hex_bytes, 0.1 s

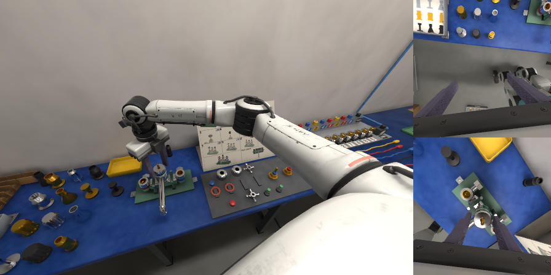R -186 442 335, 0 100 0, 53 0 85, 56. L -436 266 -48, 0 100 0, 87 0 50, 128. Base. Head -30 40. Camera 578, 0 64 77, 100 0 0

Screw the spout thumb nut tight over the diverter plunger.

800800800800800800B6C800800800800800800000800800800800800
